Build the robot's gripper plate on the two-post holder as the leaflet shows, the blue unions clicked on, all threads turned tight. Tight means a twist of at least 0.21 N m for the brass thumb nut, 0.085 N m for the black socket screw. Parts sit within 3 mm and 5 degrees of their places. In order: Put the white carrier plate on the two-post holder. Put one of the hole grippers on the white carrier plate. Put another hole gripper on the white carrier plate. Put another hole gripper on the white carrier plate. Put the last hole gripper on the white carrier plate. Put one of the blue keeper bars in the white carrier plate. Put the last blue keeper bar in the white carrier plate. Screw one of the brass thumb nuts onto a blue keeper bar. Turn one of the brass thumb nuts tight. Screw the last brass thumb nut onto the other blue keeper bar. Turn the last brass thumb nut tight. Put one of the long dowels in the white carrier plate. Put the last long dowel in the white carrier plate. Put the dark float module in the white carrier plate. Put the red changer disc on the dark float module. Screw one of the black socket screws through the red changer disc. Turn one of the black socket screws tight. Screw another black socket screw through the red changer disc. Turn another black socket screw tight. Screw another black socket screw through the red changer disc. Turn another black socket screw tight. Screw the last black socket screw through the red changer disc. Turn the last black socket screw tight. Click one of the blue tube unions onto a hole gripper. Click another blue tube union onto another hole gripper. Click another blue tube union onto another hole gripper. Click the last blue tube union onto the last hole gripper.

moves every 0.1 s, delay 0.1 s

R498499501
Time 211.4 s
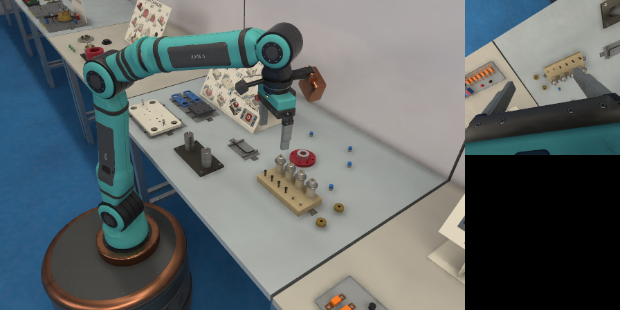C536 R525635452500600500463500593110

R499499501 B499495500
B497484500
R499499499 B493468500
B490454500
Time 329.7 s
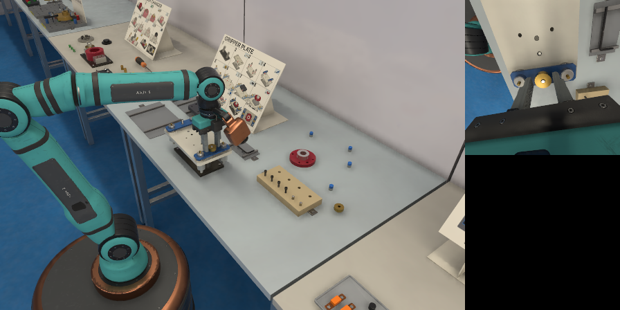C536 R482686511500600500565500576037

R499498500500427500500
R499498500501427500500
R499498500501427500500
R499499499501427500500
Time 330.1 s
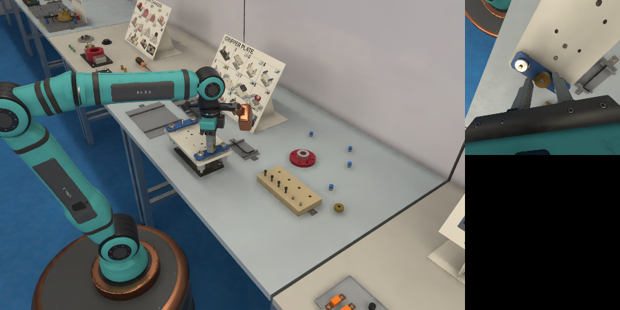C536 R482686511500600500494500600037

R499499499500427499500
R499499499500427499500
R499499500500427500500
R499499500500427500500
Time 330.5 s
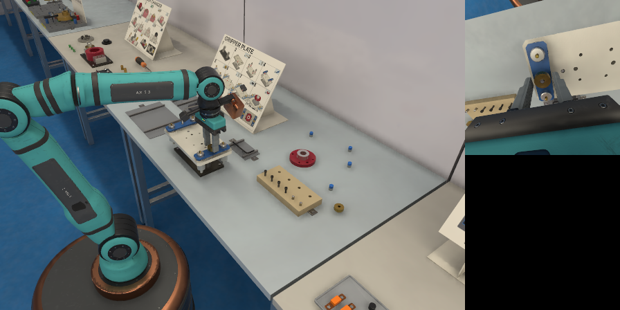C536 R482686511500600500426501567037

R499499500500427500500
R499499499500427500500
R499499499500428500500
R499499499500435501500
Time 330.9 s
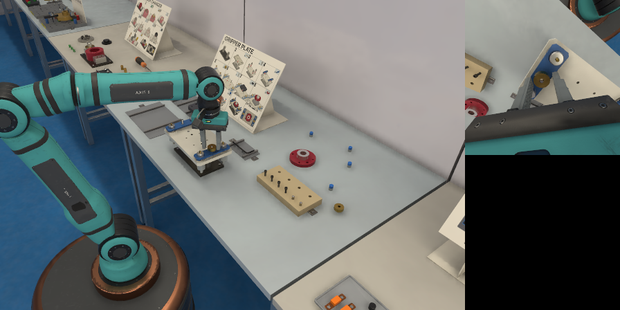C536 R482686511501600500400501497037

R499499500500448501488
R499499500500477501500
R499499500500506500469
R498499500500535500500
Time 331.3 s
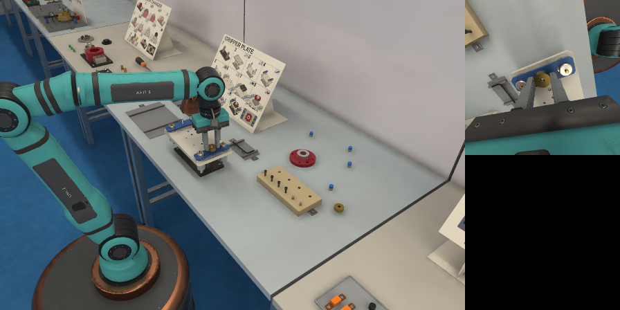C536 R482686511500600500408500460028

R498499500500554500500
R498499499500566500500
R498499499500571500500
R498499500500572500500
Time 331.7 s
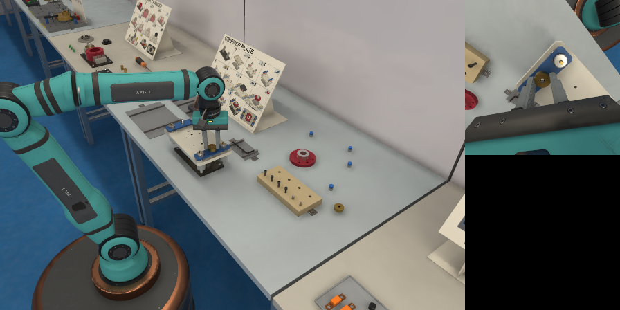C536 R482686510500600500402500519027

R498499500500572500500
R498499500501572500500
R498499500501573500500
R498499500500573500500
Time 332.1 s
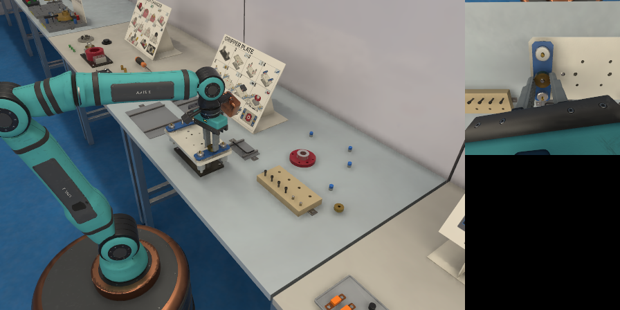C536 R482686511500600500441500580027

R498499500500573500500
R498499500500573500500
R498499500500573500500
R498499500500573500500
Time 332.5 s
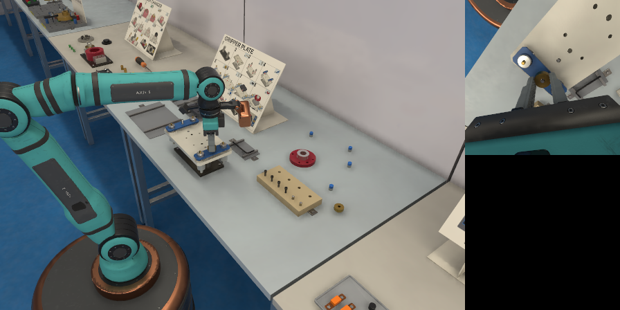C536 R482686511500600500512500599027

R498499500500573500500
R498499499500573500500
R498499499500571500500
R498499499500564500500
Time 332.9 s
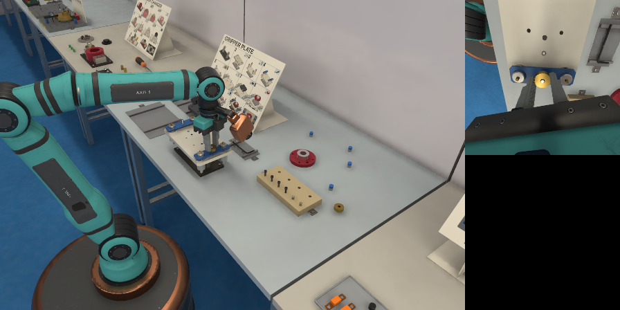C536 R482686511500600500577500564027

R498499499500554500500
R498499499500537500500
hold
hold
